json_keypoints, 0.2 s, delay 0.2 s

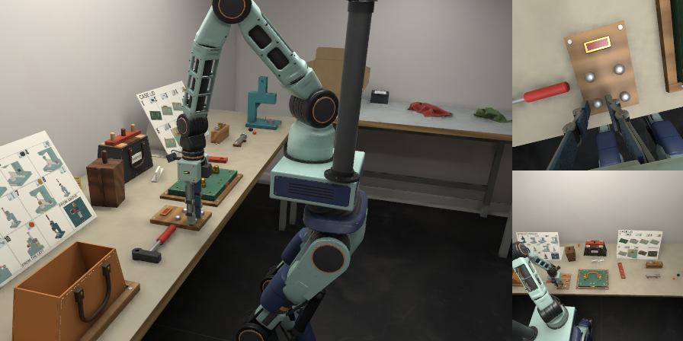R 344 114 40, -1 0 -100, 5 -100 0, 34. Base. Camera -178 1207 638, 27 -90 -35, -95 -30 4
{"arm": {"points": [344.4, 114.3, 160.1, 342.4, 140.7, 40.0, 345.1, 86.9, 40.2]}, "base": [0.0, 0.0, 0.000]}

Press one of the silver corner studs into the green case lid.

{"arm": {"points": [343.9, 114.2, 157.6, 342.2, 141.1, 37.6, 345.0, 87.2, 37.6]}, "base": [0.0, -0.1, 0.000]}
